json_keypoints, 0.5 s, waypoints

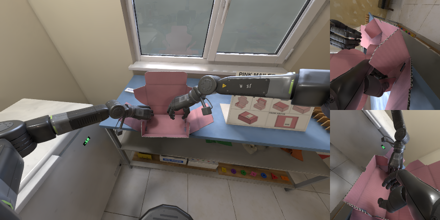R 521 -11 122, 14 0 -99, 0 100 0, 33, tips 15 23 124, 21 71 125, 4 71 125, -12 72 122, -28 74 110. L 583 169 35, 62 0 -78, -1 100 -1, 0, tips 13 -41 123, 20 -52 125, 3 -51 123, -12 -51 120, -28 -49 109. Base. Head 6 38. Camera 127 10 543, 72 8 -69, 11 -99 -1
{"right": {"points": [504.3, -10.4, 240.5, 521.3, -37.5, 121.8, 521.5, 16.0, 121.7], "thumb": [14.6, 22.6, 123.9], "index": [21.3, 71.1, 125.4], "middle": [4.4, 71.0, 125.1], "ring": [-12.4, 72.2, 121.6], "little": [-27.6, 74.4, 109.5]}, "left": {"points": [508.4, 168.9, 129.2, 582.8, 179.1, 35.0, 583.0, 159.1, 35.2], "thumb": [13.5, -40.5, 122.7], "index": [20.0, -52.3, 125.3], "middle": [3.0, -51.4, 123.5], "ring": [-12.2, -50.6, 120.4], "little": [-27.9, -49.4, 109.2]}, "base": [0.0, 0.0, 0.000], "head": [0.106, 0.664]}

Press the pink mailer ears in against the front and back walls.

{"right": {"points": [438.5, -64.3, 255.7, 468.9, -91.5, 139.7, 466.9, -38.3, 138.9], "thumb": [14.7, 22.4, 124.0], "index": [21.3, 71.3, 125.4], "middle": [4.4, 71.1, 125.1], "ring": [-12.9, 72.1, 121.6], "little": [-27.5, 74.2, 109.0]}, "left": {"points": [506.1, 167.9, 117.5, 577.7, 179.3, 21.3, 578.1, 159.3, 21.4], "thumb": [20.7, -77.7, 100.1], "index": [19.3, -29.6, 113.6], "middle": [4.6, -41.8, 118.5], "ring": [-12.1, -46.7, 118.9], "little": [-27.2, -47.9, 108.6]}, "base": [-0.1, 0.0, 0.000]}
